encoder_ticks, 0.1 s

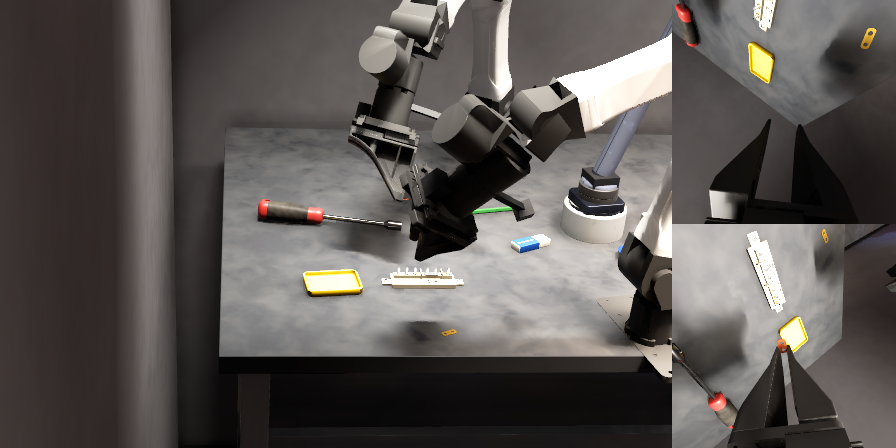R joints 43 14 98 35 85 64, 351 48 977, 34 44 -83, 24 81 53, 8. L joints 0 -13 124 31 68 14, 380 226 989, 58 -38 -72, 3 90 -44, 30. Camera 854 1432 1687, -25 -85 -46, -96 26 5
2541,2205,3161,2444,3018,2781,8,2047,1898,3455,2396,2819,2212,30

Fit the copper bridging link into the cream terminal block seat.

2577,2281,3042,2554,3081,2781,5,2032,1956,3370,2489,2875,2161,30
